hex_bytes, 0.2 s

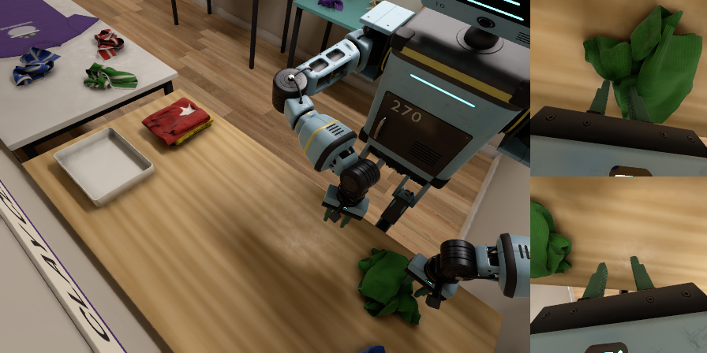R 277 714 423, 0 100 1, -92 0 39, 40. L 496 786 256, 0 100 1, -72 -1 69, 30. Base. Camera 844, 8 78 62, 100 -10 0

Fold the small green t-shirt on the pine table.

800800800800800800A368008008007FA8047E7CD1800800800
